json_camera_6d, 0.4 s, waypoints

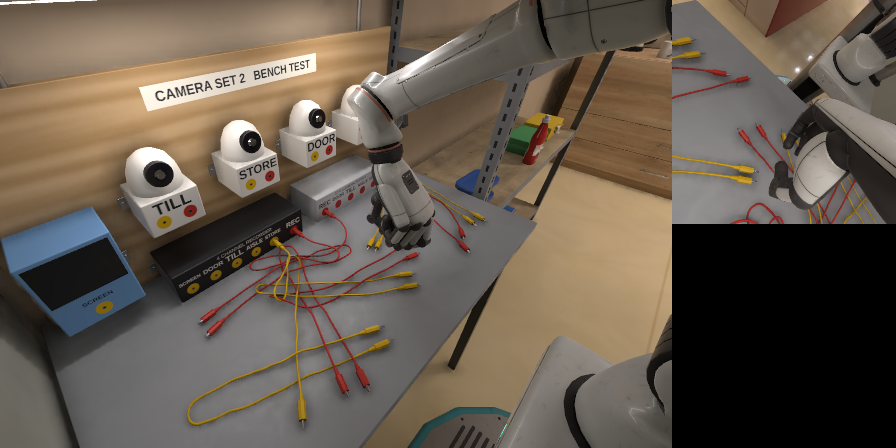R 119 30 711, -24 65 72, 74 60 -30, 12, tips 24 43 155, 25 91 157, 9 62 105, -14 57 93, -31 56 84. Base. Camera 1344, 0 -78 -63
{"arm": {"position": [0.119, 0.030, 0.711], "rotation": [0.629, -0.454, 0.630, 0.737, 0.605, -0.300], "gripper": 0.012, "thumb": [0.024, 0.043, 0.155], "index": [0.025, 0.091, 0.157], "middle": [0.009, 0.062, 0.105], "ring": [-0.014, 0.057, 0.093], "little": [-0.031, 0.056, 0.084]}, "base": [0.000, 0.000, 0.000]}

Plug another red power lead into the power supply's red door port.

{"arm": {"position": [0.136, 0.059, 0.723], "rotation": [0.689, -0.644, 0.332, 0.702, 0.482, -0.524], "gripper": 0.012, "thumb": [0.024, 0.043, 0.155], "index": [0.025, 0.090, 0.156], "middle": [0.009, 0.062, 0.105], "ring": [-0.014, 0.057, 0.094], "little": [-0.031, 0.056, 0.084]}, "base": [0.000, 0.000, 0.000]}
